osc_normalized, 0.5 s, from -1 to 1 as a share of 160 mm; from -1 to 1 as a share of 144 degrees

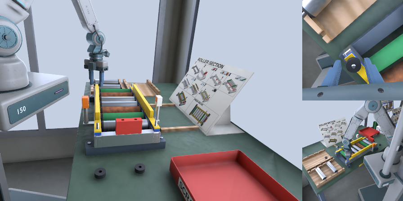R 237 360 93, 0 0 -100, 97 -22 0, 46. Base. Camera 601 -544 367, -7 94 -34, 99 11 9

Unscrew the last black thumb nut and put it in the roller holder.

[0.005, -0.003, -0.007, 0.000, 0.000, 0.000, 0.66, 0.000, 0.000, 0.000]
